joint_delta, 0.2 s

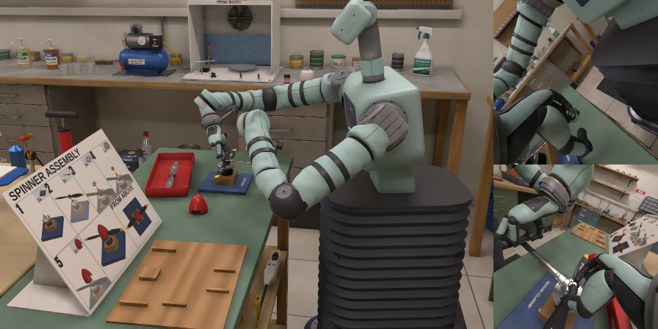R joints 72 44 -49 85 135 -90 5, 495 -64 87, -39 9 -92, 20 98 1, 1, tips 16 30 88, 15 49 90, 6 37 53. L joints 59 35 -41 119 118 -101 3, 363 5 74, 0 0 -100, 35 94 -1, 19, tips 14 -18 90, 14 -62 92, 5 -36 62. Torso joints 200. Base. Camera 415 1499 683, 1 -93 -36, -100 -1 -1

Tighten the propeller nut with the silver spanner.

R494498496502492505500499t498504499i501495499m500500500 L500506504494510496489497t500500500i500506498m500500499 B500500500
